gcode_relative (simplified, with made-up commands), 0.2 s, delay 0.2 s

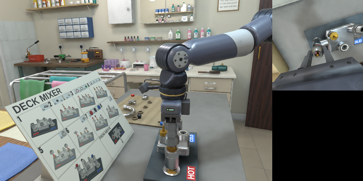R 558 411 124, 0 0 -100, 9 -100 0, 39. Base. Camera 473 920 416, 33 -90 -28, -94 -33 -4

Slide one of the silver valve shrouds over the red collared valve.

G91 G1 X-0.1 Y0.8 Z-5.1 A0.0 B0.0 C0.0 S33.1
